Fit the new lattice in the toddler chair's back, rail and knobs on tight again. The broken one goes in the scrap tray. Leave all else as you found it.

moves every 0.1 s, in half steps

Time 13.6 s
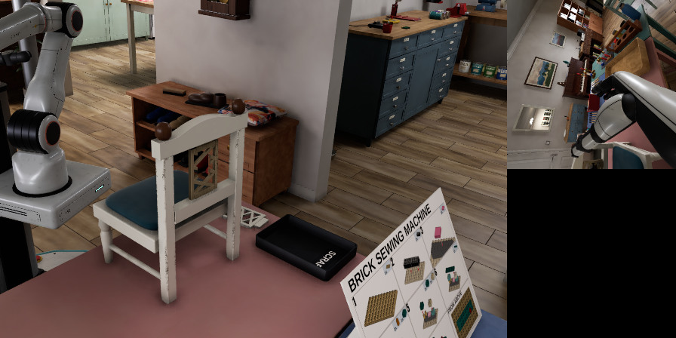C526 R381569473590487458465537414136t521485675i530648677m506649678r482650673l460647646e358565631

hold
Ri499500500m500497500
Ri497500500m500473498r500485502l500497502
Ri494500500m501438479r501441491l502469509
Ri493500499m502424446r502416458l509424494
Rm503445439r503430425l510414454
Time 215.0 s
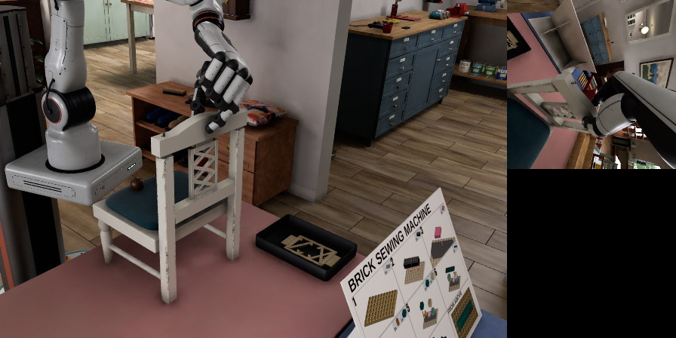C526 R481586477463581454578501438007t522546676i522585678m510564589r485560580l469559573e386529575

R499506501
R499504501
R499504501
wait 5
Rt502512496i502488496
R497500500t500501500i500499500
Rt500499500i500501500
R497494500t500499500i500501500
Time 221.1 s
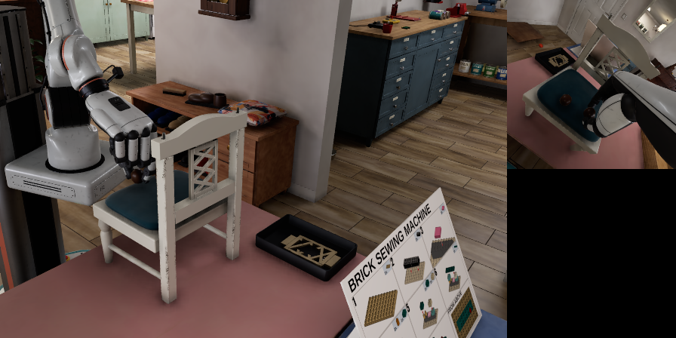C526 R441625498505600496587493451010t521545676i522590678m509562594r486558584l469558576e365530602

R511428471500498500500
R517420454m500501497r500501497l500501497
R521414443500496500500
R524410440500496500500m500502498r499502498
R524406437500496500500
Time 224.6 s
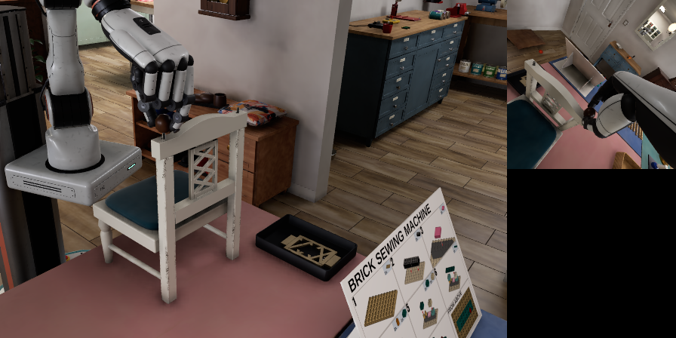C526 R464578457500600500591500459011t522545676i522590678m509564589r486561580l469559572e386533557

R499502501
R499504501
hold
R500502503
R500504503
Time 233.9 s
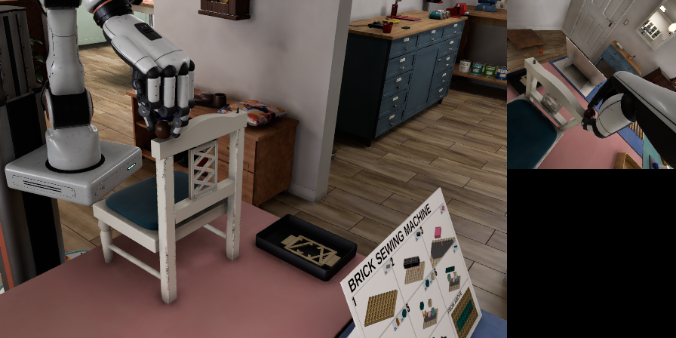C526 R465580456500600500591500459013t521542677i522590679m509563605r486558594l470557584e386533557

Rt499495500i500505500
Rt494497500i506503500
Rt487502500i513498500
Rt482507500i517493500
Rt484510500i514491500
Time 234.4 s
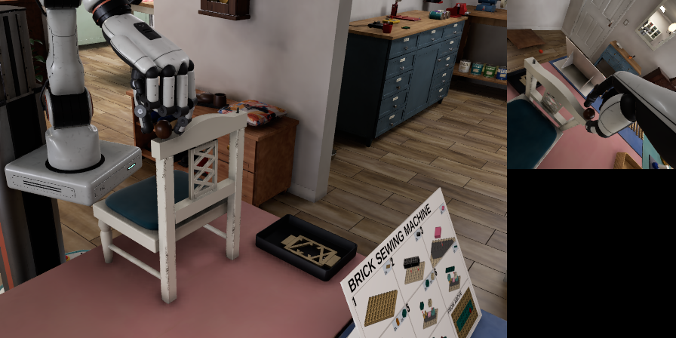C526 R465580456500600500591500459012t505542677i538589679m509563605r486558594l470557584e386533557

Rt492509499i506492499
Rt501509500i499492499
Rt506508499i495492498
Rt507505500
Rt506503500i497497499
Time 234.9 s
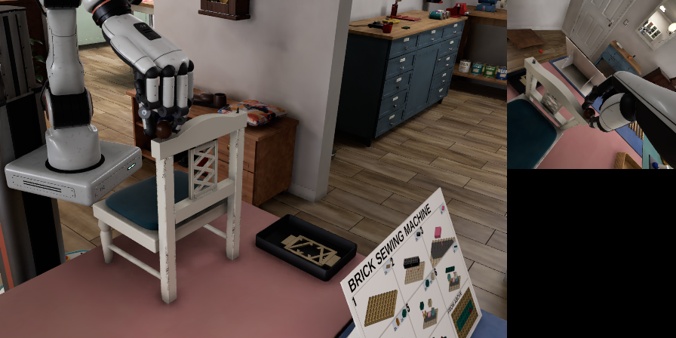C526 R465580456500600500591500459000t503551676i539580678m509563605r486558594l470557584e386533557

Rt507502500i496498499
Rt509501500i495499499
Rt510500499i493500499
Rt512501499i493499499
Rt512502499i492498499
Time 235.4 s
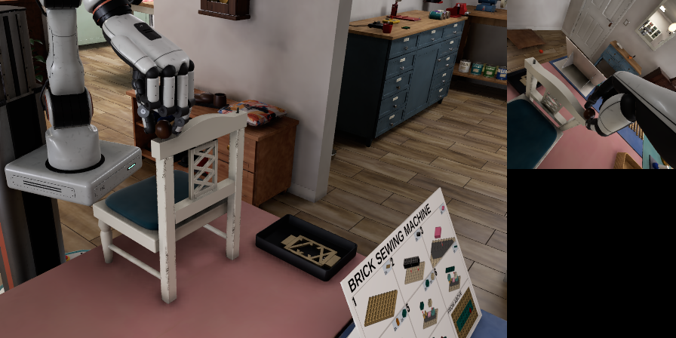C526 R465580456500600500591500459008t510545677i532586679m509563605r486558594l470557584e386533557

Rt511504499i492497499m500500501
Rt509505498i493496498
Rt505499499i496501499
Rt502497500i498503500
Rt501495500i500504500
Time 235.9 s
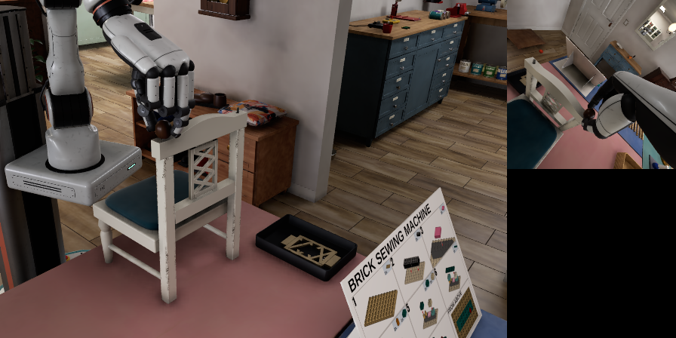C526 R465580456500600500591500459015t521541676i522591679m509563606r486558594l470557584e386533557

Rt497496500i503503500
Rt490499500i510500500
Rt483505500i515495500
Rt483509500i516491500
Rt490510500i510491499
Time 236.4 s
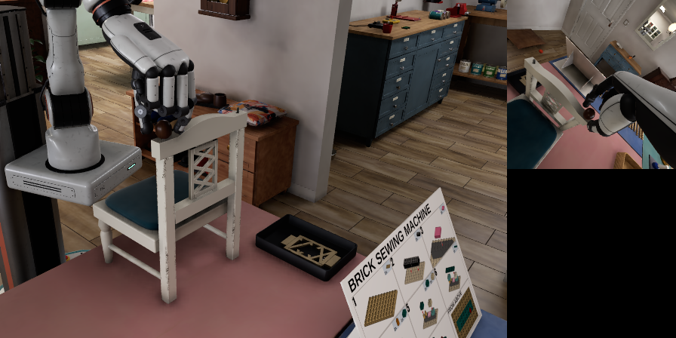C526 R465580456500600500591500459012t504542677i538588679m509563606r486558594l470557584e386533557

Rt498509500i502492499
Rt504508500i496493499
Rt506507500i495493499
Rt506504500i497496499
Rt507503500i497498499
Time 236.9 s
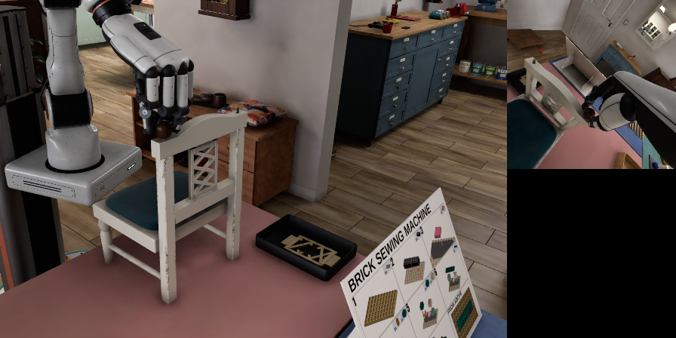C526 R465580456500600500591500459000t503550677i539580679m509563606r486558594l470557584e386533557

Rt508501499i495499499
Rt510501499i494500499
Rt511501499i493499499
Rt511502499i492498498
Rt512503498i492497498
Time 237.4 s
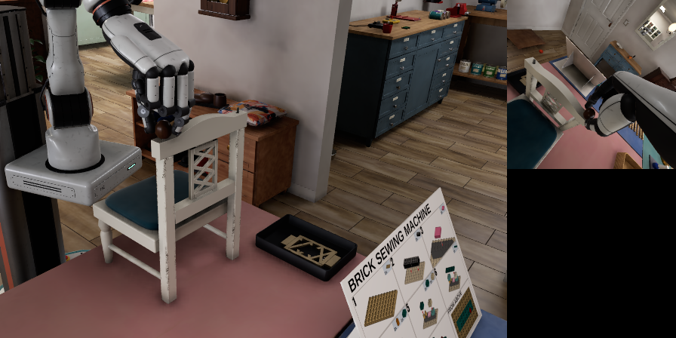C526 R465580456500600500591500459010t514544677i529587679m509563606r486558594l470557584e386533557

Rt510504498i492496498
Rt508505499
Rt503498500i497502500
Rt501495500i500505500
Rt499495500
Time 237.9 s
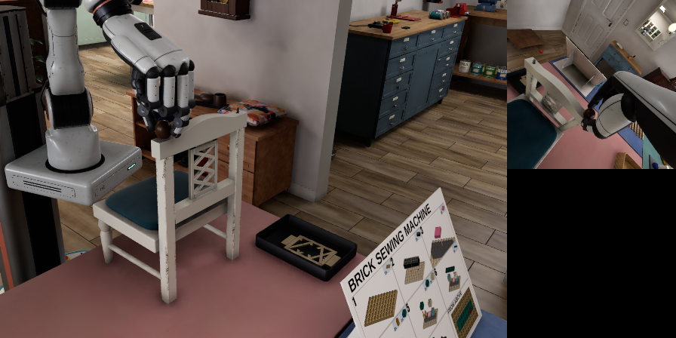C526 R465580456500600500591500459016t521540676i522592679m509563606r486558594l470557584e386533557

Rt493497500i507502500
Rt485503500i513497500
Rt481508500i517492500
Rt486510500i513490500
Rt495509500i506492500
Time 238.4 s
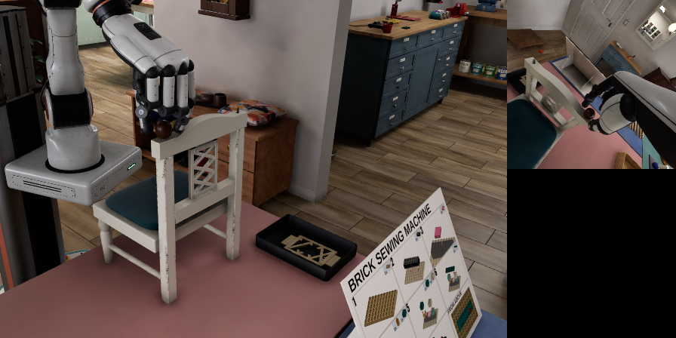C526 R465580456500600500591500459009t502544677i541586679m509563606r486558594l470557584e386533557

Rt502508500i498492499
Rt506508499i495493498
Rt506505500
Rt506503500i497498499
R500498503t507502500i496499499
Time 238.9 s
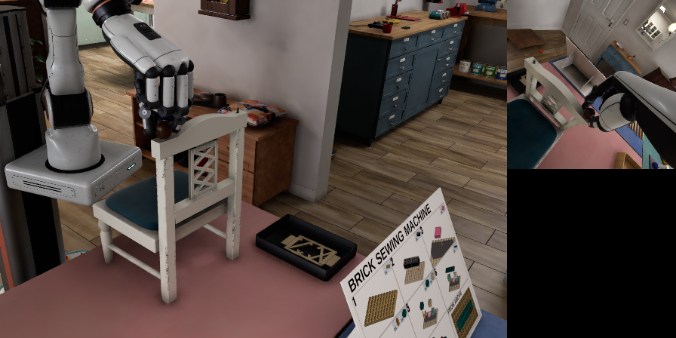C526 R465580456500600500591500459001t504550677i538581678m509563606r486558594l470557584e386533557

Rt509501499i495500499
Rt510500499i493500499
Rt512501499i492499499
Rt512502499i492498499
Rt511504499i492497499
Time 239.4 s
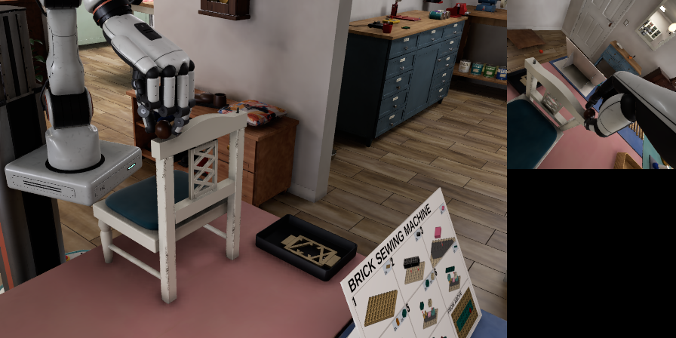C526 R465580457500600500591500459011t516543677i527588679m509563606r486558594l470557584e386533557

Rt509505498i494496498
Rt504499500i496501500
Rt502496500i499503500
Rt500495500i500504500
Rt496496500i504503500
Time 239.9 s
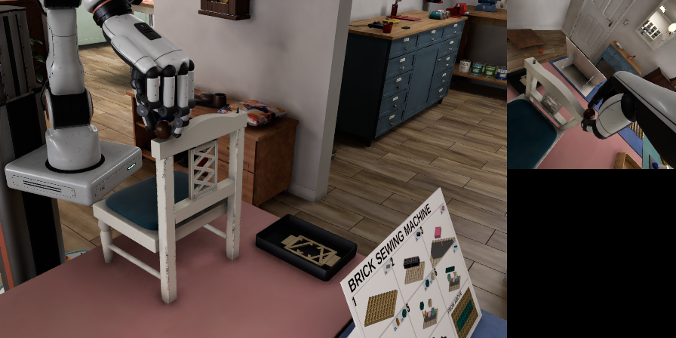C526 R465580456500600500591500459017t521539677i523592679m509563606r486558594l470557584e386533557

Rt488500500i511500500
Rt482506500i516494500
Rt483510500i515491500
Rt491510499i508491499
Rt500509500i501492499
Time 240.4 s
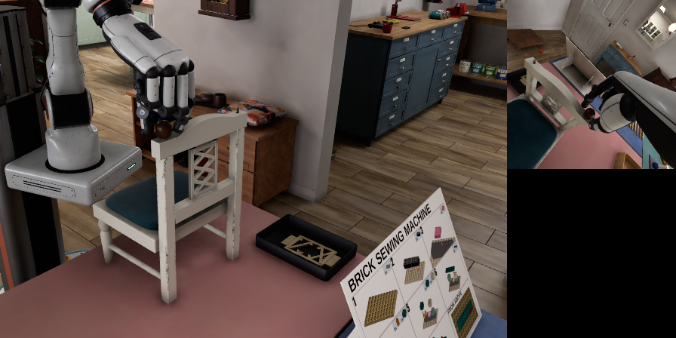C526 R465580456500600500591500459004t500548676i542583679m509563606r486558594l470557584e386533557

Rt505508500i496492499
Rt506507500i495493499
Rt506503500i496497499
Rt507502500i496498499
Rt509501499i496499498
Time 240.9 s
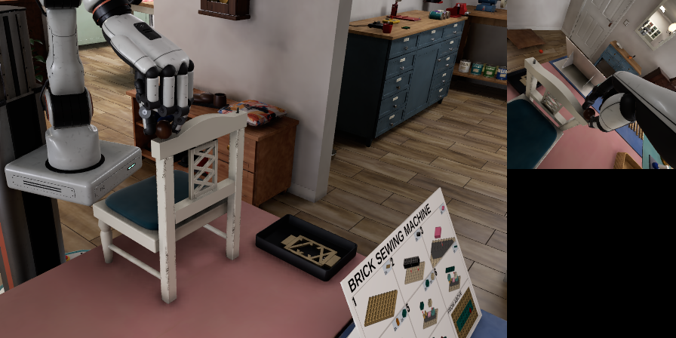C526 R465580456500600500591500459001t504549677i537581679m509563606r486558594l470557584e386533557

Rt510501499i494500498
Rt511501499i492500499
Rt512502499i492499499
Rt511503499i492497499
Rt510505498i494496498
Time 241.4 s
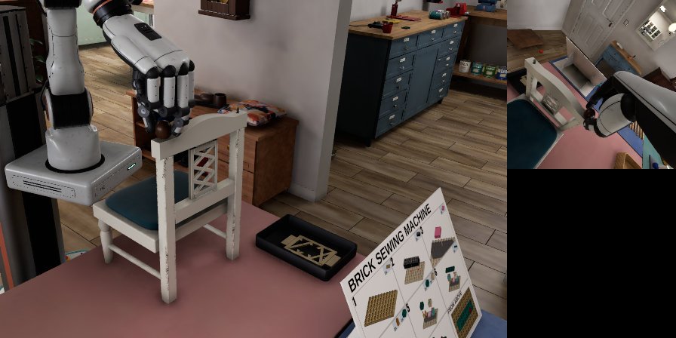C526 R465580457500600500591500459011t516543677i527588679m509563606r486558594l470557584e386533557

Ri495495498
Rt503497500i498502500
Rt501494500i499505500
Rt498495500i502504500
Rt491498500i508501500
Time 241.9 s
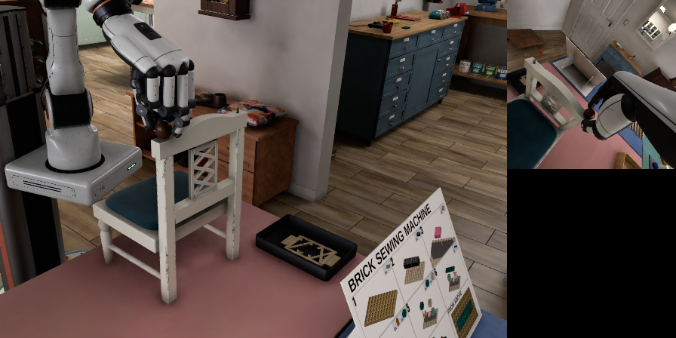C526 R465580456500600500591500459018t521538676i522593679m509563606r486558594l470557584e386533557

Rt484504500i515496500
Rt482509500i517492500
Rt488510500i512491500
Rt496509500i503492500
Rt503508500i497492499
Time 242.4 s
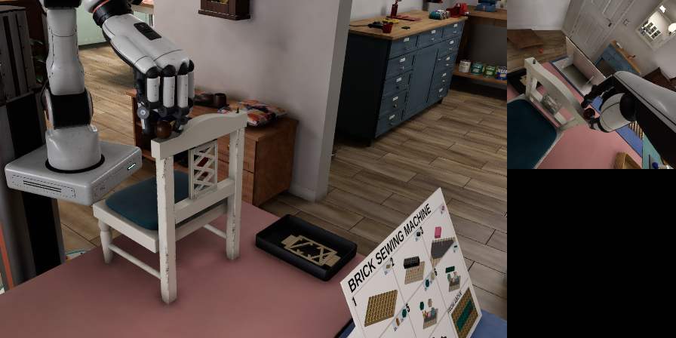C526 R465580456500600500591500459004t501548677i542583679m509563606r486558594l470557584e386533557

Rt506508499i495492498
Rt506504500i496496499
Rt506503500
Rt508501500i496499499
Rt509501499i494500498
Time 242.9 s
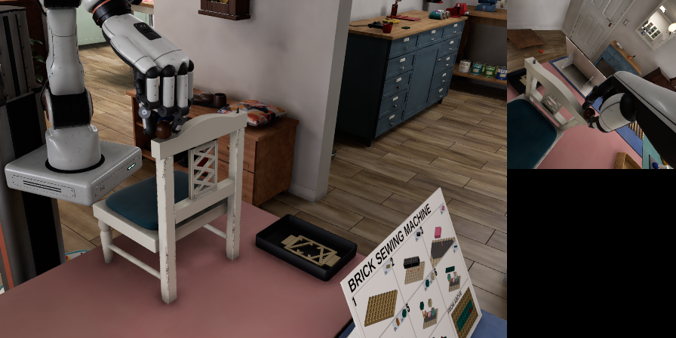C526 R465580456500600500591500459001t504549677i537581679m509563606r486558594l470557584e386533557

Rt511501499i493500498
Rt512502499i492499499
R499498501t512503499i492498499
Rt511504499i493497499
Rt508505498i494495498
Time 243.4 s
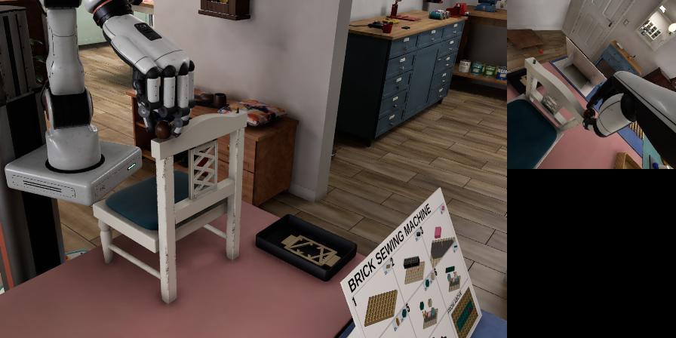C526 R465581457500600500591500459011t519543677i524589679m509563606r486558594l470557584e386533557

Rt504498500i497501500
Rt501495500i498504500
Ri500504500
Rt494497500i505502500
Rt487502500i513498500
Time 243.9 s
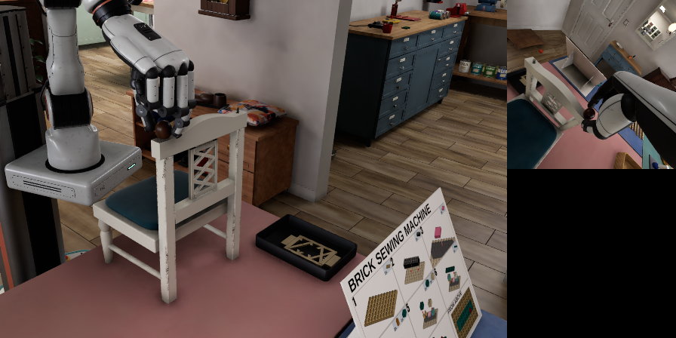C526 R465581456500600500591500459018t518538677i525593679m509563606r486558594l470557584e386533557

Rt482507500i517494500
Rt484509500i515491500
Rt493509499i507492499
Rt501508499i499492499
Rt506508499i495492498
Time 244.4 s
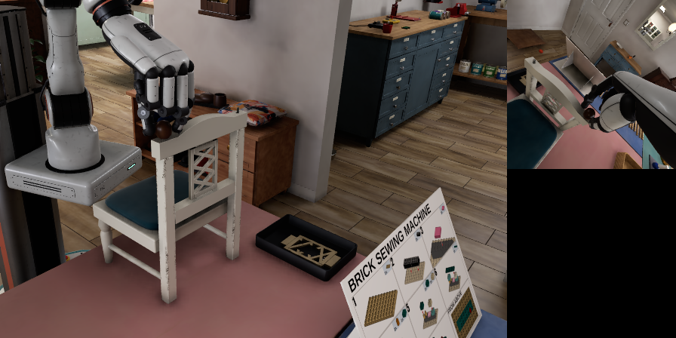C526 R465581456500600500591500459001t502550676i540581678m509563606r486558594l470557584e386533557

Rt506505500
Rt506503500i497497499
Rt507502500i496498499
Rt508501500i494499499
Rt510501499i493500499
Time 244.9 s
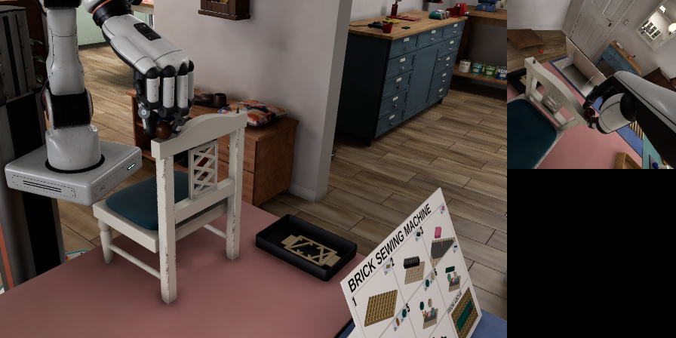C526 R465581456500600500591500459004t506548677i535583679m509563606r486558594l470557584e386533557

Rt511501499i492499499
Rt512502499i492498499
Rt511503499i492497499
Rt510505498i494496498
Rt505499500i496501500
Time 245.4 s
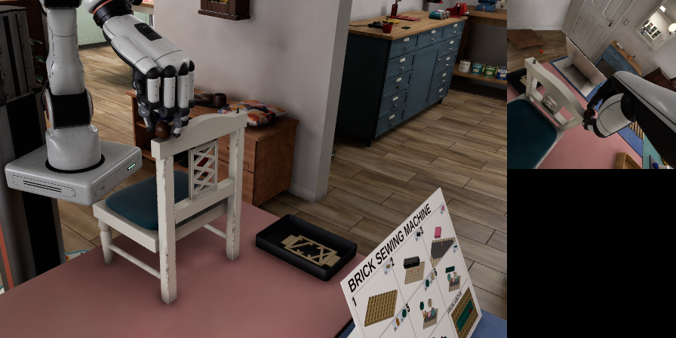C526 R465581457500600500591500459011t519543677i524589679m509563606r486558594l470557584e386533557

Rt502497500i498503500
Rt500495500i499504500
Rt497496500i503503499
Rt490499500i510500500
Rt484505500i516495500
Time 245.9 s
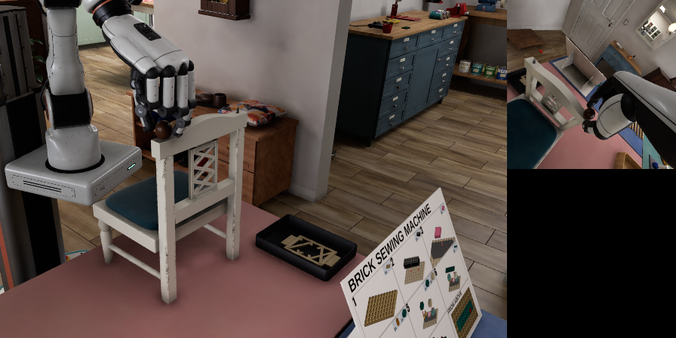C526 R465581456500600500591500459018t517538677i526593679m509563606r486558594l470557584e386533557

Rt482509500i516491500
Rt489510500i510491500
Rt498509500i502492499
Rt505508499i497493498
Rt506507499i495493498
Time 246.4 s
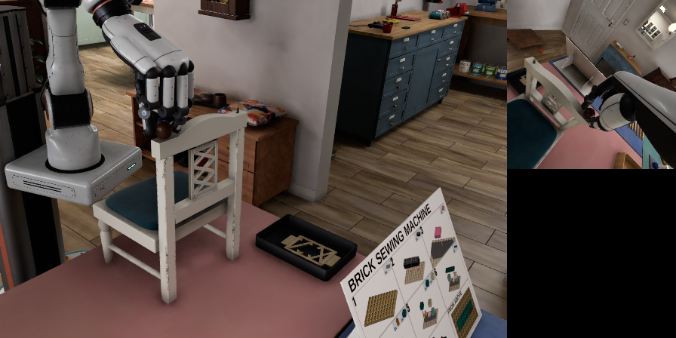C526 R465581456500600500591500459000t503551677i540580678m509563606r486558594l470557584e386533557

Rt506504500i496497500
Rt506502500i496498500
Rt508501500i495499499
Rt509501499i494499498
Rt511501499i493500498
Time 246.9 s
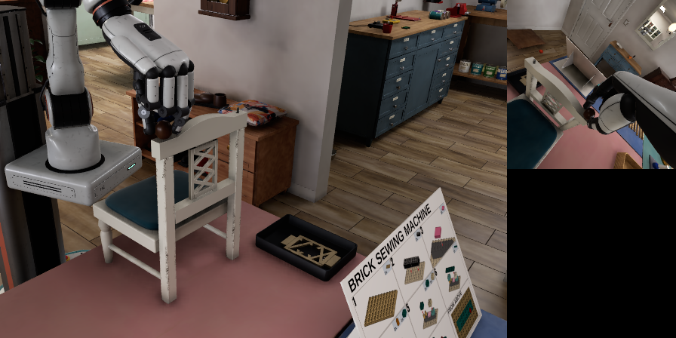C526 R465581456500600500591500459006t507547677i534584679m509563606r486558594l470557584e386533557

Rt512502499i492499499
Rt512503499i492498499
Rt510504499i493496499
R499498501t508505498i495495498
Rt503498500i497502500
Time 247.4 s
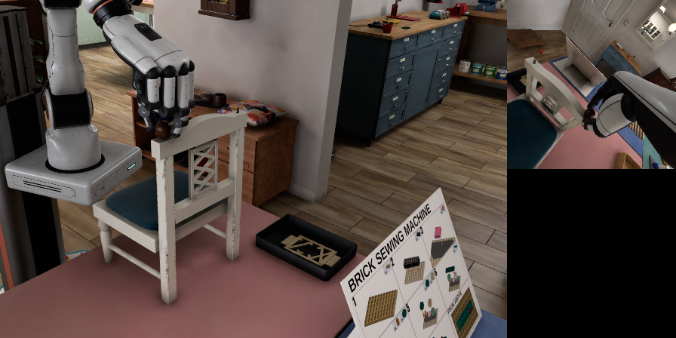C526 R465581457500600500591500459012t521543677i522589679m509563606r486558594l470557584e386533557

Rt501495500i499504500
Rt499495500i501504500
Rt493497500i507502500
Rt486503500i514497500
Rt482508500i517492500
